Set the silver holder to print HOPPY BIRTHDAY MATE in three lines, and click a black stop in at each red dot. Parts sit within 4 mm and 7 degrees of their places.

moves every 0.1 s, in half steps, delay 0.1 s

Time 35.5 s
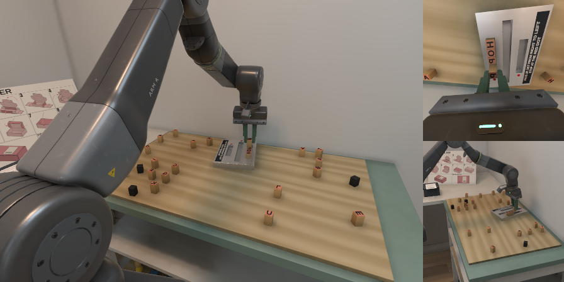C525 R531598451504599517402500520017e485488378

R499520496502500499500
R498516494
R498512494
R499506496
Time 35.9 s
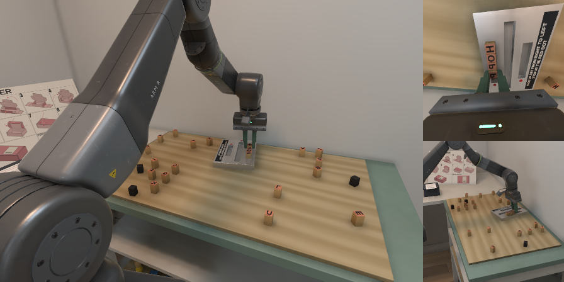C525 R531603450504598517402500520017e486489380

hold
hold
R497498497500500500510
R498498499500500500508
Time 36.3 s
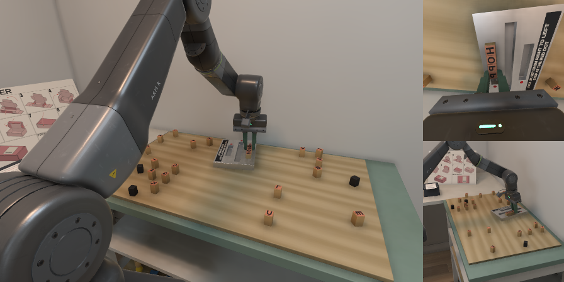C525 R531604450504598517402500520017e486490380

hold
hold
hold
R499498498
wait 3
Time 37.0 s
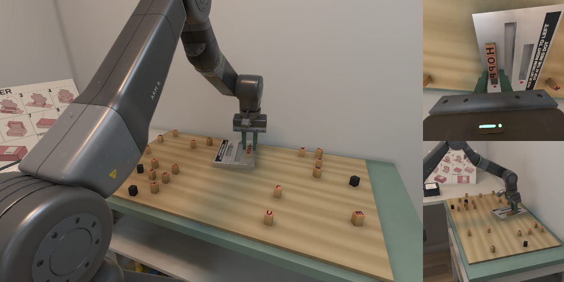C525 R531604450504598517402500520025e486490380

R499490498
R498482499
R488470502500496500500
R475464508500492500500
R443468518502482499500
